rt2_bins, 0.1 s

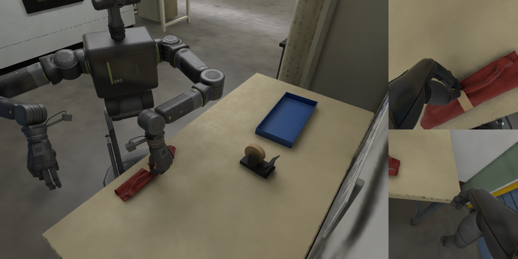R 457 -328 894, 0 0 -100, 100 -1 0, 68, tips 15 5 124, 24 88 126, 6 88 125, -10 40 66, -22 39 59. L 499 -4 841, -42 -26 -87, -73 -46 50, 0, tips 15 -40 125, 24 -52 126, 7 -50 127, -10 -42 57, -22 -41 52. Base. Camera 1167 -101 1592, -71 28 -64, 36 93 0

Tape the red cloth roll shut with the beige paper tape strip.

0 128 128 128 128 128 128 75 128 128 128 128 128 128 128 128 128 128 128 128 128 128 128 127 128 128 133 121 128 245 128 135 129 128 122 128 128 120 129 128 128 129 128 128 129 128 128 128
